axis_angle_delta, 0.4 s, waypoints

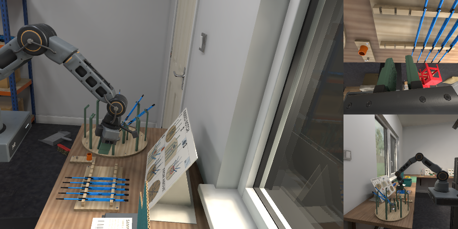R 515 -115 124, -24 -4 -97, 16 -99 0, 20. Base. Camera 528 -1009 664, 24 89 -38, 97 -21 13

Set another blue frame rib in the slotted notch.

position: -0.8 -4.8 -7.5; rotation: -0.03 0.58 -0.82 17.2
base: 0.0 0.0 0.0
